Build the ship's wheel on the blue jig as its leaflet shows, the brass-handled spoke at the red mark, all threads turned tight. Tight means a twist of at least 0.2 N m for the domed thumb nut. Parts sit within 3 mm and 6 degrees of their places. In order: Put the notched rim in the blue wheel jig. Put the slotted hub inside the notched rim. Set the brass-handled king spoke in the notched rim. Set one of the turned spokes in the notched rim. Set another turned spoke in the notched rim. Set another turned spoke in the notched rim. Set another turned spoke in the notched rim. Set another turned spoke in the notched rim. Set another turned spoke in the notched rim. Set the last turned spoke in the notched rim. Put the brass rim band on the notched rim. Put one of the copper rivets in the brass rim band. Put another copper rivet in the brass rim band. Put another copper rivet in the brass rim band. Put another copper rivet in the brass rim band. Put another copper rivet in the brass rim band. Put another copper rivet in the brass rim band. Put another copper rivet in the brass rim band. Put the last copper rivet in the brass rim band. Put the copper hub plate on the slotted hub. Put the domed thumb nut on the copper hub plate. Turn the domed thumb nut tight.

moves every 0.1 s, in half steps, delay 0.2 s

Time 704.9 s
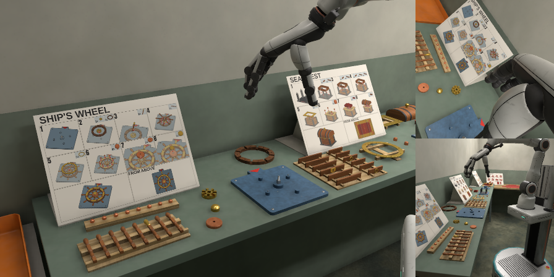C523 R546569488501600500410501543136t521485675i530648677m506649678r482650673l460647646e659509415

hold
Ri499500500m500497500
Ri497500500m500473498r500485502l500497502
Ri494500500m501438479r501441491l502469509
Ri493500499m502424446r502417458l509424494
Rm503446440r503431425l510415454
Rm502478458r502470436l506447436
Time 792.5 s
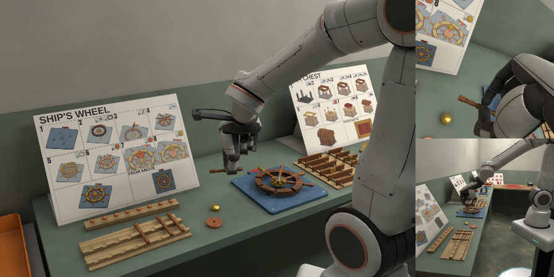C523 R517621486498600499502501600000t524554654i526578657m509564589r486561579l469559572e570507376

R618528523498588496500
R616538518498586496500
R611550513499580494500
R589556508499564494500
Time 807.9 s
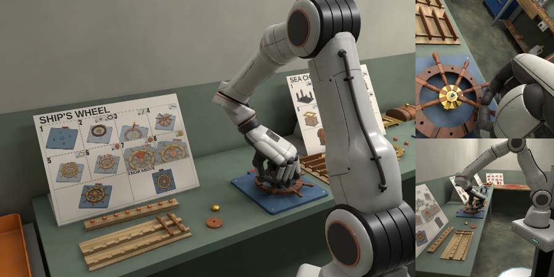C523 R549639494500600500592500462000t524554654i527578657m509564589r485561579l469560572e550518421

R499500498
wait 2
R500500496500502500500
R500504496
R500506496500502500500
R501504497
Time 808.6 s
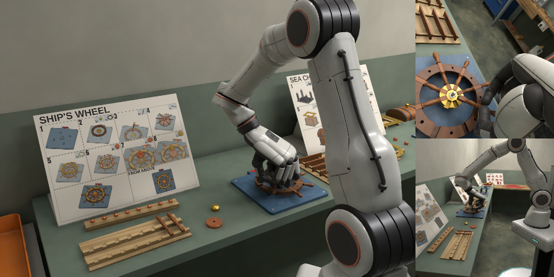C523 R548639494500600500592500462000t524554654i527578657m509564589r485561579l469560572e549519422

R504504498
R504504498
R503504497
R503502497
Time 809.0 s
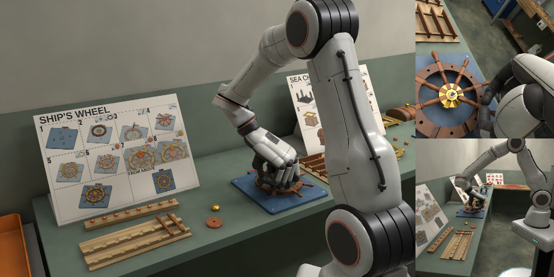C523 R549641493500600500592500460000t524554654i527578657m509564589r485561579l469560572e549519422

R502502499
R500502500
hold
hold
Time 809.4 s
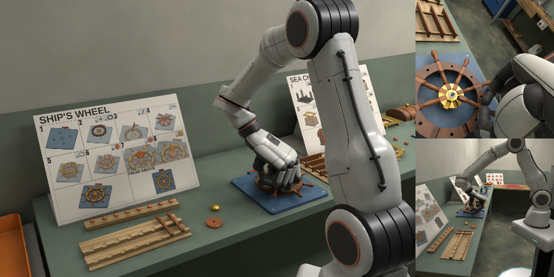C523 R549642493500600500592500460000t524554654i527578657m509564589r485561579l469560572e549519422

hold
Rt501503499i500497499
Rt499500500i500499500
Rt500499500i500501500
Rt500498500i500502500
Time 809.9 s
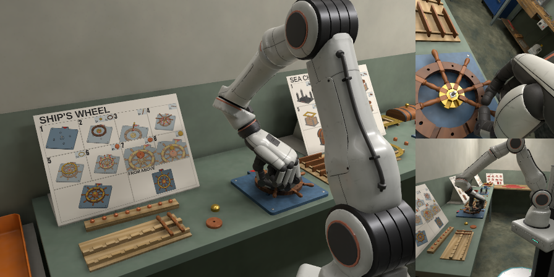C523 R549642493500600500592500460000t524554654i527578657m509564589r485561579l469560572e549519423

Rt500497500i500503500
Rt500497500i499505500m500498507r500498506l501498505
Rm500497510r500498505l500498504
Rm500497511r500497509l501497508
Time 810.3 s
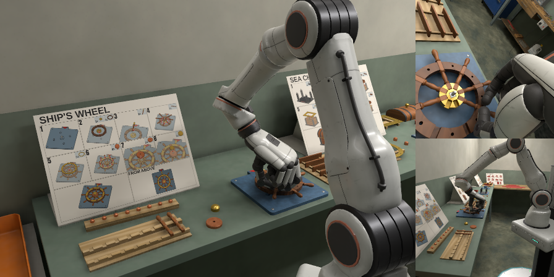C523 R549642493500600500592500460000t524553655i527579657m509564589r485561579l469560572e549519423

Rm500500509r500500505l500500505
Rm500501506r500500505l500501504
Ri500500499m500500503r500500503l501500502
Rm500500502r500500503l501500502
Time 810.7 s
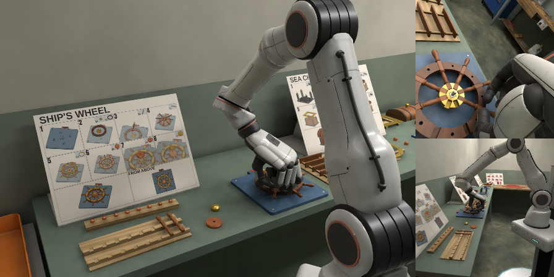C523 R549642493500600500592500460000t524550654i526584657m509561601r486558589l469557580e549519423

Rr500500502l501499502
Rr500499502
hold
R502488499r500499501l501499501
R500472500500498500500
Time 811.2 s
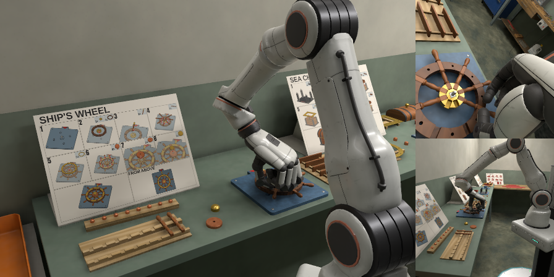C523 R549642493500600500592500460001t524550654i526584656m509562605r486558593l469557583e549519423

R488454499500484500500
R469438499500462500500
R449438499500440500500
R437450498502424499500
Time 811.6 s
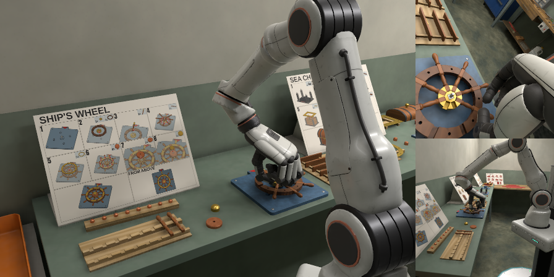C523 R548636494500600500594500465001t524550654i526584656m509562605r486557594l470556584e550517419

R432464496502416499500
R431472494500414500500
R432480491500414500500
R435482488503414501500
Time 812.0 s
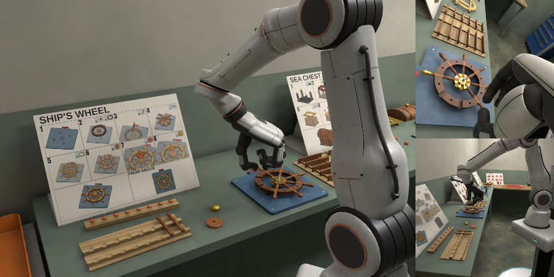C523 R535625493500600500598500520001t524550654i526584656m509562605r486557594l470556584e552511405

R436486485501414502500
R435490483501414502500
R436492481502412504500
R439494477502414504500
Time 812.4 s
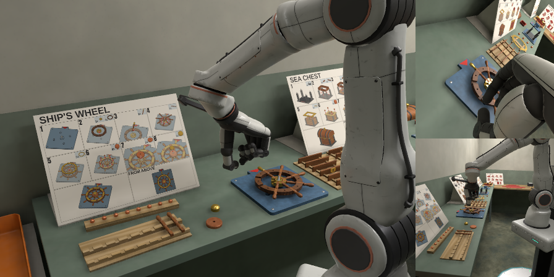C523 R520621491501600499565500576001t524550654i526584656m509562605r486557594l470556584e558508391

R446496478502422504500
R454500481500434504500
R460500481499440503500
R466500483499448503500
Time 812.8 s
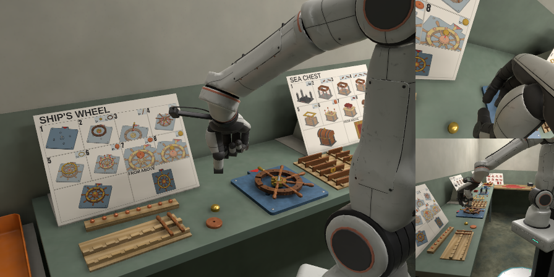C523 R507621486502600500506500600001t524550654i526584656m509562605r486557594l470556584e566507382

R474500486500458504500
R480502489500466504500
R480502489499468503500
R480502489499468503500
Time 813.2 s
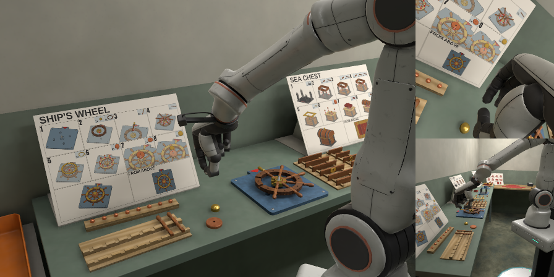C523 R499621482502600500466500594001t524550654i526584656m509562605r486557594l470556584e568507379

R479502488499468503500
R479504488499468503500
R481506487499468503500
R480506485497468503500
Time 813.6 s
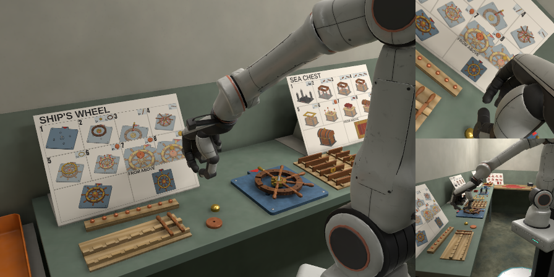C523 R494621480502600501443500582001t524550654i526584656m509562605r486557594l470556584e567507380

R480504485497468503500
R478504486498466501500
R474508481498458501500
R470510477499452503500
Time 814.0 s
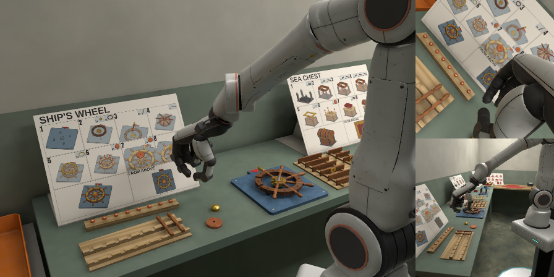C523 R490623477501600500426500568001t524550654i526584656m509562605r486557594l470556584e566507382

R470510477497450503500
R466518469496442502500
R458526460496428502500
R452538454496420502500
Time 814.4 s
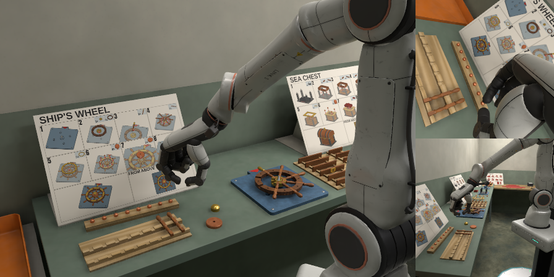C523 R484624472501600501408501539001t524550654i526584656m509562605r486557594l470556584e562507388

R454554453496418502500
R467560460496438502500
R481556478496466502500
R492538488496484502500
